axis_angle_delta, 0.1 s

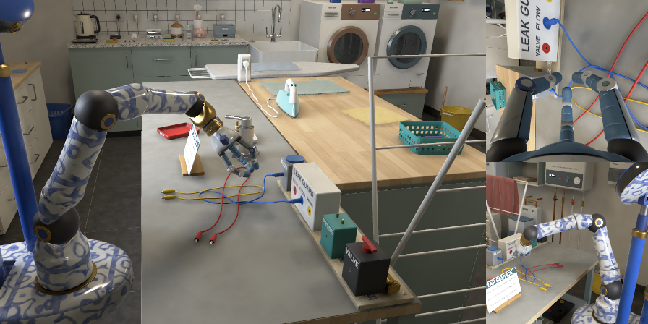R 586 118 105, 63 -32 -71, -62 34 -71, 20, tips 0 -18 147, 15 9 147, -15 9 146. Base. Camera 390 -1007 634, 14 90 -41, 99 -15 2

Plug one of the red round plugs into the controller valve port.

position: -2.0 -2.8 -0.1; rotation: 0.01 0.07 -1.00 14.0; thumb: 0.0 -0.1 0.0; index: 0.0 0.0 0.0; middle: 0.0 0.0 0.1
base: 0.0 0.0 0.0
